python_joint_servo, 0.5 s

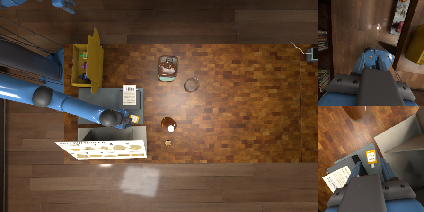R joints 17 39 63 1 -84 -2, 695 -397 118, 28 -7 -96, -26 -97 0, 56. L joints 1 -15 136 1 -110 -1, 360 219 122, 20 -1 -98, 0 -100 1, 35. Torso joints 802. Base. Camera 844 -337 1175, 1 2 -100, 100 2 1
right.servo_j([0.292, 0.677, 1.091, 0.012, -1.469, -0.028])
right.gripper.move(0.056)
left.servo_j([0.021, -0.255, 2.379, 0.011, -1.920, -0.017])
left.gripper.move(0.035)
torso.move(0.802)
base.move(0.000, 0.000, 0.000)

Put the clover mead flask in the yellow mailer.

right.servo_j([0.284, 0.706, 0.942, 0.001, -1.350, 0.005])
left.servo_j([0.022, -0.254, 2.378, 0.011, -1.920, -0.018])
